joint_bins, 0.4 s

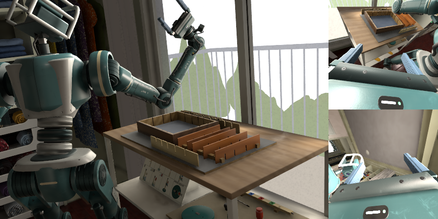R joints 46 35 49 94 -8 75 -80, 181 -498 588, -45 52 73, 36 -64 68, 110. L joints 40 37 -23 121 -76 84 -28, 363 66 270, -10 -86 -50, -99 8 7, 110. Torso joints 388. Base. Camera -1193 -496 479, 97 5 -23, 2 -99 -11

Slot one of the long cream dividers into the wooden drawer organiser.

64 152 128 88 45 113 142 255 128 128 128 128 128 128 128 255 127 128 128 128
